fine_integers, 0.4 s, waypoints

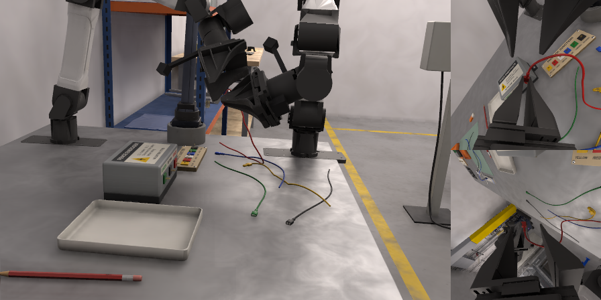R 212 79 1034, 77 33 -55, -61 11 -79, 48. L 253 112 1020, -12 -88 -46, -46 46 -76, 9. Camera 1118 141 1168, -96 -3 -28, -5 100 4
21188,7863,103432,-15937,15009,-4773,4784,25326,11162,101983,4944,-23754,13837,860

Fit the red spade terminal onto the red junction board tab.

21740,8134,103428,-15928,15021,-4804,1984,25326,11162,101983,4955,-23751,13836,0
